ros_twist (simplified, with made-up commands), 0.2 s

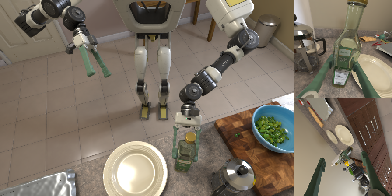R 590 -170 287, 71 46 -54, -66 15 -74, 124. L 855 177 125, 93 -10 -34, -10 -99 0, 60. Camera 1100 88 819, -59 -8 -80, -7 100 -5

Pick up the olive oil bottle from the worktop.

right_twist: {linear: {x: 0.001, y: 0.013, z: 0.000}, angular: {x: 0.04, y: 0.04, z: -0.04}}
right_gripper: {position: 0.124}
left_twist: {linear: {x: 0.000, y: 0.000, z: 0.020}, angular: {x: 0.00, y: 0.00, z: 0.00}}
left_gripper: {position: 0.050}
